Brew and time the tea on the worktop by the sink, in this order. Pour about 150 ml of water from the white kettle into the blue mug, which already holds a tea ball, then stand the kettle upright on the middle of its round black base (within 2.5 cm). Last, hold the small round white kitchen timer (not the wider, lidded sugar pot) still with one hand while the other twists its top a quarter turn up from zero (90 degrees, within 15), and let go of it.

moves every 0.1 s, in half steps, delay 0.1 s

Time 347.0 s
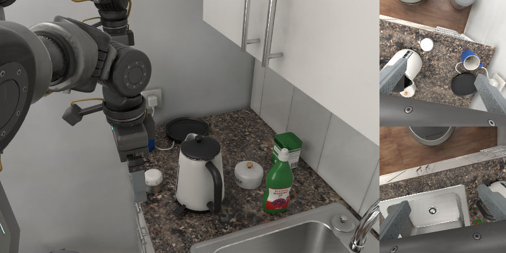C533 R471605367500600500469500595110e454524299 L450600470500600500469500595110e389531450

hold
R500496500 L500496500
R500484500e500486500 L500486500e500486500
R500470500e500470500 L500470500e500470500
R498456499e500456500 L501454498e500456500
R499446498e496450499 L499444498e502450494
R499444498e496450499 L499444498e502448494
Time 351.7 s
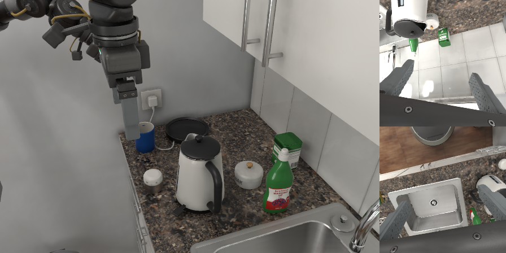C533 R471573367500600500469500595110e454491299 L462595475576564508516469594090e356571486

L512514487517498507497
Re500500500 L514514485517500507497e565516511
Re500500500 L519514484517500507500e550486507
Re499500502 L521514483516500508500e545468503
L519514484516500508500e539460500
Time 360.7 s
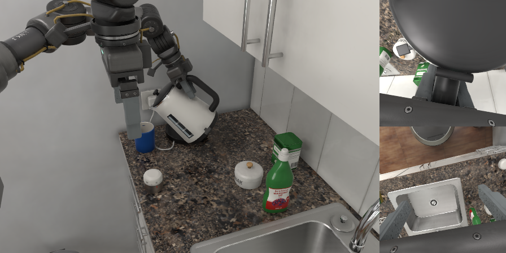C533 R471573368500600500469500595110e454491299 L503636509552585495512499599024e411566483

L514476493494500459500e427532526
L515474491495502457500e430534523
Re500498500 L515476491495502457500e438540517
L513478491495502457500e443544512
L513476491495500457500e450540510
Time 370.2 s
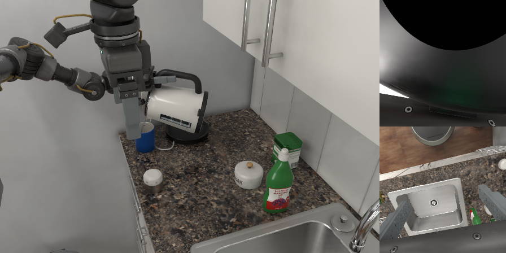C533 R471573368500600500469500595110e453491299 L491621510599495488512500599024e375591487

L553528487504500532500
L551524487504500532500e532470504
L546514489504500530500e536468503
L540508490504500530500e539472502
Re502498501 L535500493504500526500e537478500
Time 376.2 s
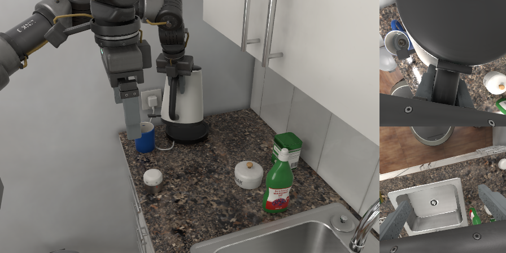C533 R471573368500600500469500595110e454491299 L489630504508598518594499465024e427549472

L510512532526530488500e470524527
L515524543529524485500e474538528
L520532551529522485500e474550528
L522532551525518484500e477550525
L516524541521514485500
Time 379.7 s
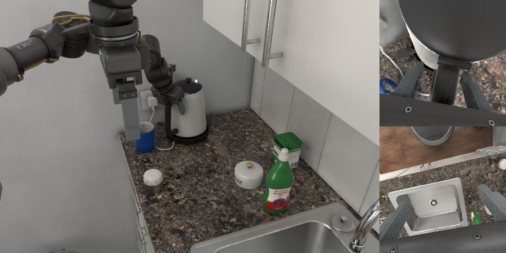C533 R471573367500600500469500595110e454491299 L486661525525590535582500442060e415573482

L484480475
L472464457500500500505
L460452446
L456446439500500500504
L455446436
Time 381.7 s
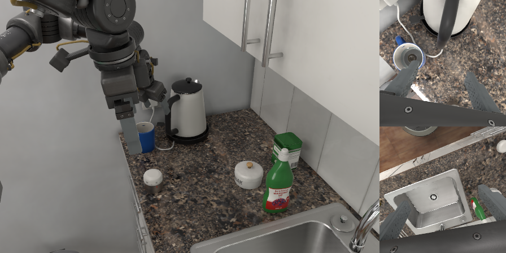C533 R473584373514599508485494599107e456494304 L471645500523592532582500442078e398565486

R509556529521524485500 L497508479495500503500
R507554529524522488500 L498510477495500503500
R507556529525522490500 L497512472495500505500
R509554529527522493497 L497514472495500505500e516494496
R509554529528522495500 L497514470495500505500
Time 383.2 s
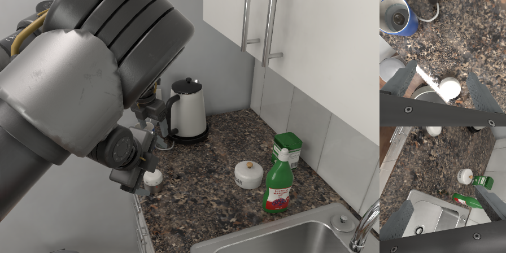C533 R478625396528573562538432563097e485528320 L469655480512598517582500442084e407566484

R500552531535510524500 L496512470493500504500
R503552530535508526500 L497514470493500504500
R503552530534506530500 L497512470493500504500
R503552528533504533500 L497512470495500505500
R501552527532504535497 L497512470495500505503
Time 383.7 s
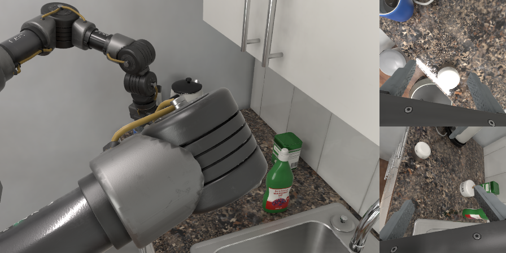C533 R478639404517559579559430540097e503557312 L468658473508599512582500443084e410567483

R501552529532502537500 L497514470493500504500
R499552529529500539500e521628458 L496514470493500504504
R501550529529498541500e509620465 L496514470493500504500
R499550529528496545497 L497512472495502505500
R499550529525494546500 L498510477495500505500
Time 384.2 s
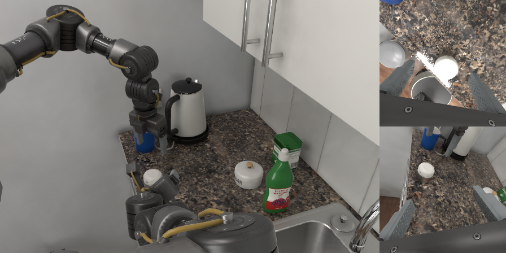C533 R478652411501542591581447524091e508588303 L468662465505600506582500442088e413569482

R499548529523492547500 L497508479495500505500
R499548529520490549500 L497508479495500503500
R499548527518490550500 L497508481495500503500
R497550526516488550500 L497508481495500503500
R498546522514488547497 L499508481495500503503
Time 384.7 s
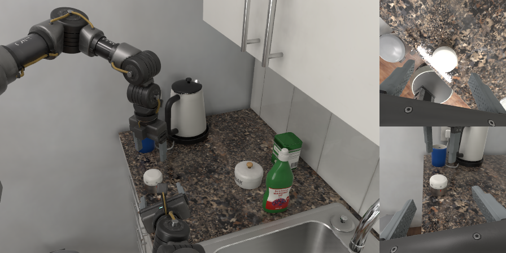C533 R478664418480524595595480525091e502612301 L467664460502600502582500442088e416570481

R499540518510488542500 L499508481495500503500
R501526513506492531500 L498506485
R498514506502496515500
hold
hold
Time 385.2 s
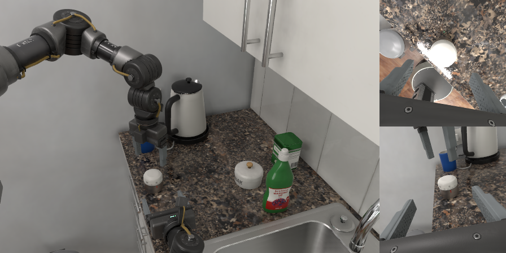C533 R478670421470514594595500530088e495623304 L467665457500600500582500442091e417571481

hold
hold
hold
hold
L500500500
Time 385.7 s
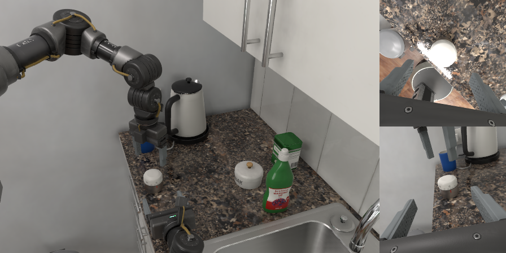C533 R478670421470514594595500530088e495623303 L467665457500600500582500442091e417571481

L501504502
L501506502
L501504502
hold
L500500500
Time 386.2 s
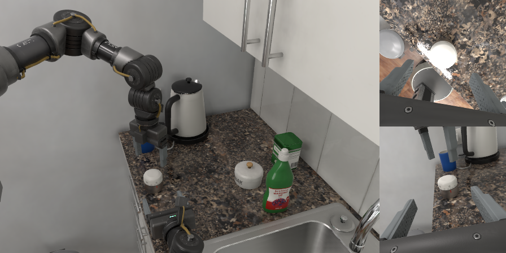C533 R478670421470514594595500530088e495623303 L467666458500600500582500442091e417572481

hold
hold
L500520500
L500544500
L500562500e514526493
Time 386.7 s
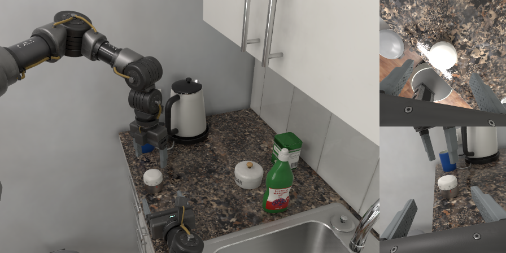C533 R478670421470514594595500530088e495623303 L467670458500600500582500442091e418574480

L501566502
L501562502500500500500
L500554500
L499540498
L498530499
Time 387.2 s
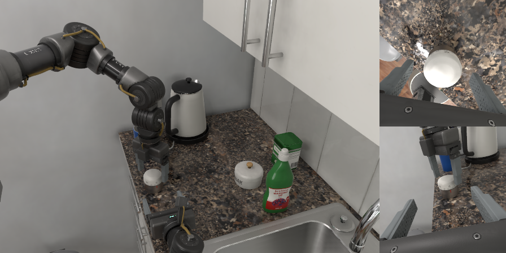C533 R478670421470514594595500530088e495623303 L468684458500600500582500442091e421581479

L500516500
L500508500
hold
L500500500500500500463
hold
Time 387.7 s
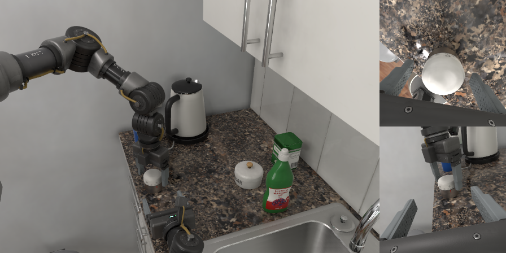C533 R478670421470514594595500530088e495623304 L468687458500600500582500442091e421583478

hold
hold
hold
hold
hold
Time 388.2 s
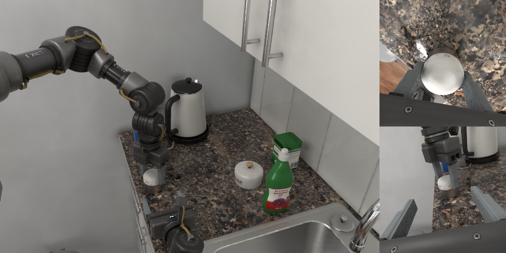C533 R478670421470514594595500530088e495623304 L468687458500600500582500442060e421583478

hold
L499478496
L500458492
L505438483
R498498501 L508432471
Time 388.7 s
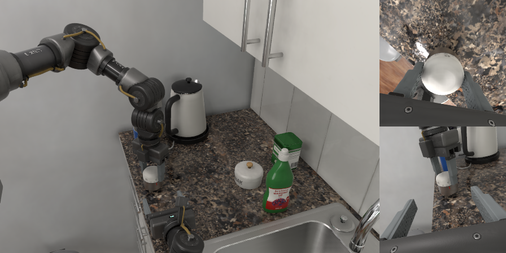C533 R478670421470514594595500530088e495623304 L468680457500600500582500442060e420579479

R494502513 L514436446
R492504531 L519448427
R487508548 L521462421e549476472
R483508558 L516474430
R480510561 L510486455
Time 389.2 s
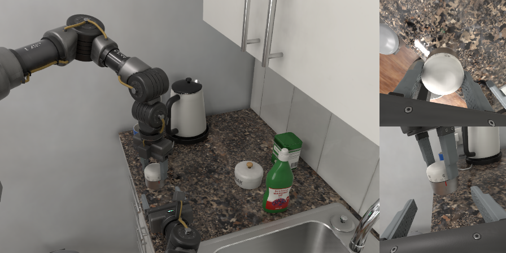C533 R475672429470514594595500531088e489625311 L472668441500600500582500442060e429573475

R480508559
R482508553 L499498498
R486508546
R488506536
R493502525
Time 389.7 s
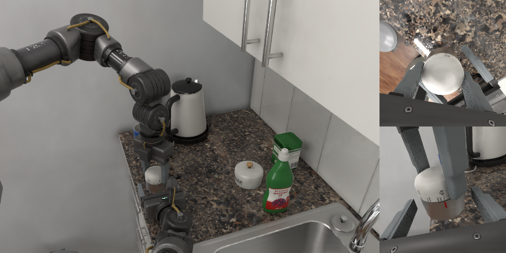C533 R471674442470514594595500531088e478628324 L472668439500600500582500442060e430573474

R496502514
R499500504
hold
R501498498500500500466
R501500498
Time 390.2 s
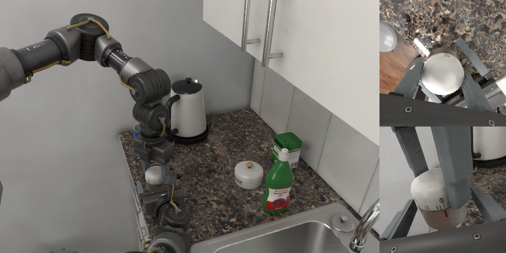C533 R471674444470514594595500530088e476628326 L472668439500600500582500442060e430573474

hold
hold
hold
hold
hold
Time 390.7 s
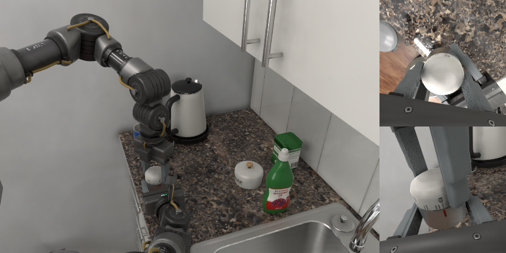C533 R471674444470514594595500530061e476628325 L472668439500600500582500442060e430573474

hold
R498500499500500500504 L500498500500522500500
L500498500500546500500
L501498498500570500500
L502498499500586500500
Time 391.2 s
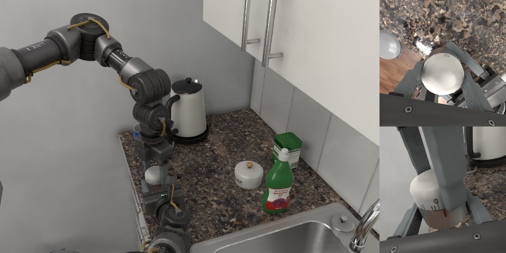C533 R471674444470514594595500530061e476629326 L472668439500600500563500423060e430572474

L502498499501596498500e505486495
L500498500501600498500
L500498500500600500500
L500498500500598500500
L500498500500588500500
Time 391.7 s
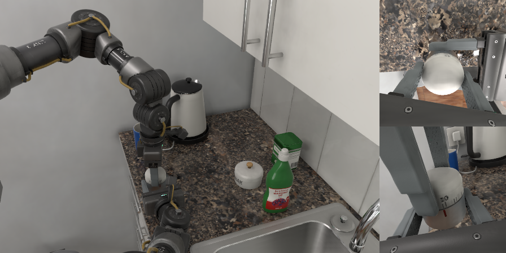C533 R471674444470514594595500530061e475628326 L472668439499600500486500401060e431570473

L500498500500578500500e505486495
L500498500500562500500
L500496500500546500500
L500498500501526498500
hold
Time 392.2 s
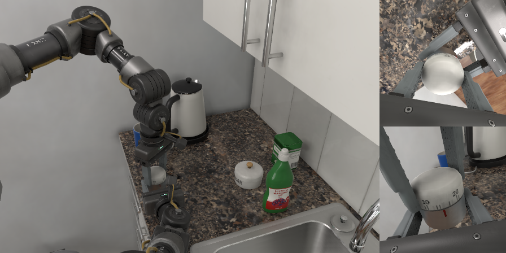C533 R471674444470514594595500530061e475628326 L472668439500600500441499419060e432568472

hold
hold
R499498498500500500527
hold
hold
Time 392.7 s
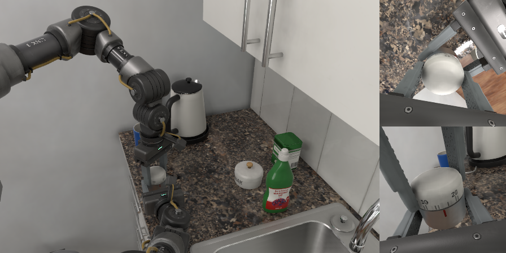C533 R471674444470514594595500530063e475628326 L472668439500600500440500420060e432568472

hold
R502500501
hold
R504496486
R510492463
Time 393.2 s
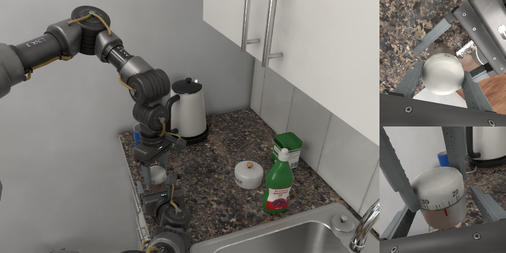C533 R471674443470514594595500530088e476628325 L472668439500600500441500419060e432568472

R521486435 L501498498
R529480415
R531476405 L497502510
R530478400 L490510537
R526478410e558470420 L483522564
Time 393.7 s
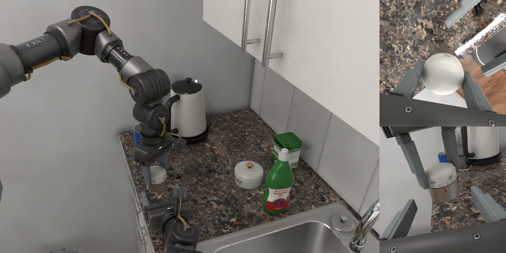C533 R478670423471514595596500530088e494623305 L472669441500600500441500420060e430568474

R522482423e546472434 L479532581
R514486448 L480544575
R507494475 L485554558
R502498492 L490556537e490540508
R501500498 L495552519e495546503
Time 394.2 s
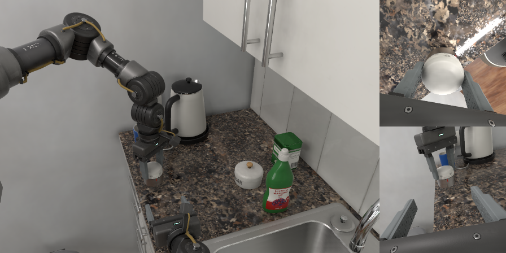C533 R481667412470514594595500530088e501618295 L468680457500600500441500419060e422575478

L498540506e502536499
L498526501
L501512498
hold
L501500498
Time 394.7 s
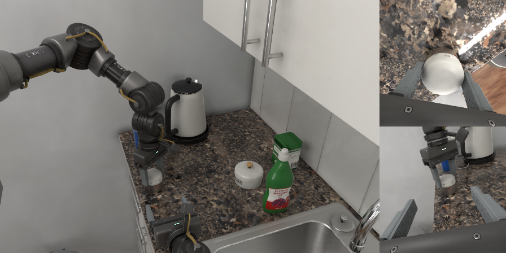C533 R481667412470514594595500530088e501619295 L468687458500600500441500419060e422581478

hold
hold
L498500499500500500529
hold
hold
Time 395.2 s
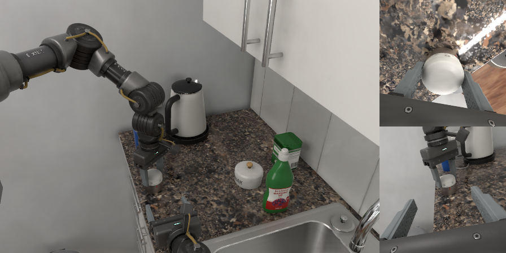C533 R481667412470514594595500530088e501619295 L467687458500600500441500419073e422581478

L500500500
hold
hold
L500484500
L500454500
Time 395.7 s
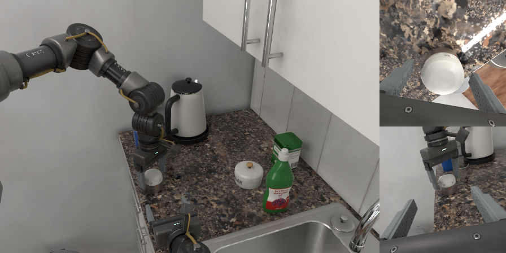C533 R481667412470514594595500530088e501619295 L467686458500600500441500419089e422580478

L501422498
L501398498
L498394499
L500402500
L498430499
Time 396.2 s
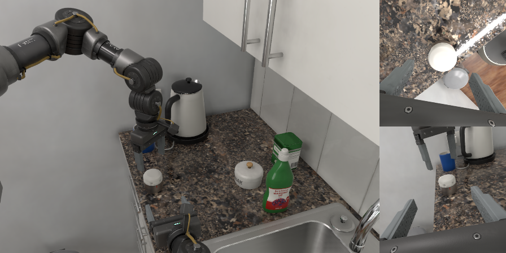C533 R481667412470514594595500530088e501619295 L467664458501600500441500419089e417568480

L500466500
hold
hold
L500500500
hold
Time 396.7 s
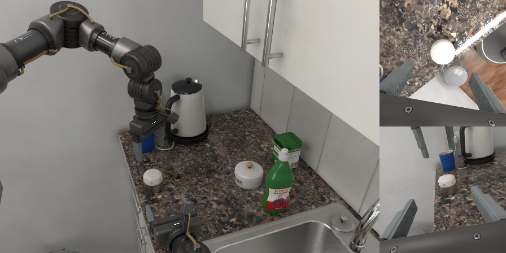C533 R481667412470514594595500530088e501619295 L468659458500600500441500419089e416566481

hold
hold
hold
hold
hold
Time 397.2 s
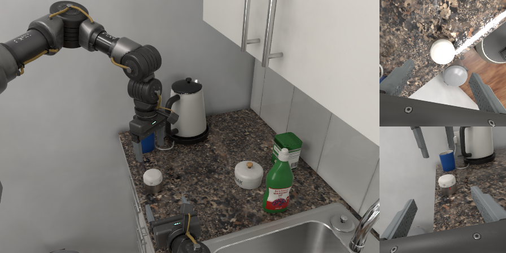C533 R481667412470514594595500530088e501619295 L467659458500600500441500419089e416566481

hold
hold
hold
hold
hold
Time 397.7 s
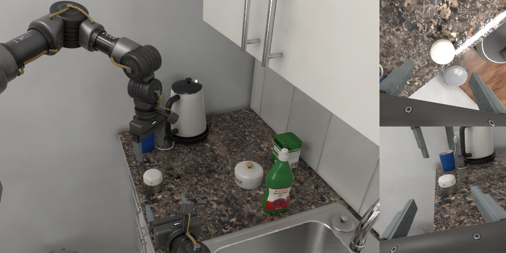C533 R481667412470514594595500530088e501619295 L467659458500600500441500419089e417566481

hold
hold
hold
hold
hold
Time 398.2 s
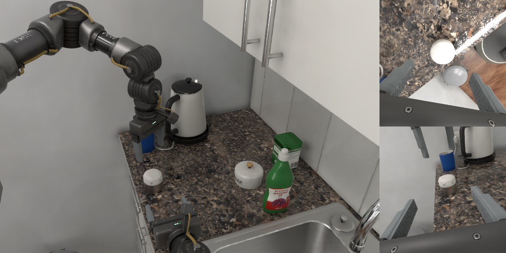C533 R481667412470514594595500530088e501619295 L467659458500600500441500419089e417566481

done
